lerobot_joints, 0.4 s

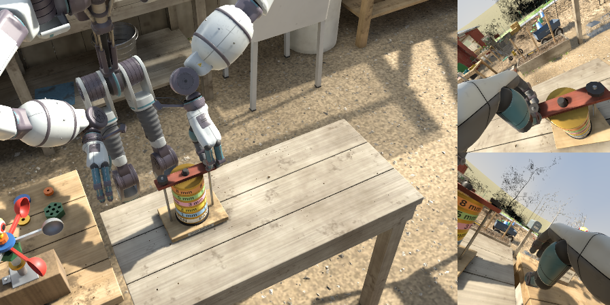R joints 99 46 -147 136 -13 -110 138, 501 -270 932, 56 -23 -80, 74 -30 61, 50, tips 21 23 153, 33 93 155, 9 93 154. L joints 116 29 -123 118 48 -66 108, 634 24 1013, 0 0 -100, -100 -7 0, 20, tips 24 -39 152, 33 -81 154, 8 -78 153. Torso joints 547. Base. Camera 1568 -449 2088, -61 36 -71, 55 83 -5
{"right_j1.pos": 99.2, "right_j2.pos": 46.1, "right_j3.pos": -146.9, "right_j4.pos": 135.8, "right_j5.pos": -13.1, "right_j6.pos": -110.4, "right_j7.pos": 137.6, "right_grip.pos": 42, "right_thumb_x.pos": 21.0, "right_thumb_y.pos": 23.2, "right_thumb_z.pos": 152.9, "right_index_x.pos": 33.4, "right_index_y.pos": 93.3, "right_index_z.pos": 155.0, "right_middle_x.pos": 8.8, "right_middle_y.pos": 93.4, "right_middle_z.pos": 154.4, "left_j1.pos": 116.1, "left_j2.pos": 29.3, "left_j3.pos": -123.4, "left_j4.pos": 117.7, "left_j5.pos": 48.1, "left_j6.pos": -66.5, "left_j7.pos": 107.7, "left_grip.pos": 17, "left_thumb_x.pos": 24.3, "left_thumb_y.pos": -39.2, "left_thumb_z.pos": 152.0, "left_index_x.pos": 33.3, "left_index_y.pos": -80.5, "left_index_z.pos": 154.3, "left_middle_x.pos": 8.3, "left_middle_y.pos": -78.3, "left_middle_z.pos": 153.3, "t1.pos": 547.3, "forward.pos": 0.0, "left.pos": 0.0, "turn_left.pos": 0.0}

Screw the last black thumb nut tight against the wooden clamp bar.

{"right_j1.pos": 99.2, "right_j2.pos": 46.3, "right_j3.pos": -147.1, "right_j4.pos": 135.8, "right_j5.pos": -13.3, "right_j6.pos": -110.2, "right_j7.pos": 137.7, "right_grip.pos": 42, "right_thumb_x.pos": 21.1, "right_thumb_y.pos": 22.8, "right_thumb_z.pos": 153.7, "right_index_x.pos": 33.4, "right_index_y.pos": 93.2, "right_index_z.pos": 155.0, "right_middle_x.pos": 8.8, "right_middle_y.pos": 93.8, "right_middle_z.pos": 154.6, "left_j1.pos": 122.5, "left_j2.pos": 33.4, "left_j3.pos": -132.3, "left_j4.pos": 115.0, "left_j5.pos": 51.8, "left_j6.pos": -30.8, "left_j7.pos": 67.4, "left_grip.pos": 4, "left_thumb_x.pos": 22.5, "left_thumb_y.pos": -71.2, "left_thumb_z.pos": 139.0, "left_index_x.pos": 30.6, "left_index_y.pos": -60.8, "left_index_z.pos": 146.9, "left_middle_x.pos": 8.4, "left_middle_y.pos": -64.9, "left_middle_z.pos": 147.9, "t1.pos": 547.0, "forward.pos": -0.1, "left.pos": -0.1, "turn_left.pos": 0.0}
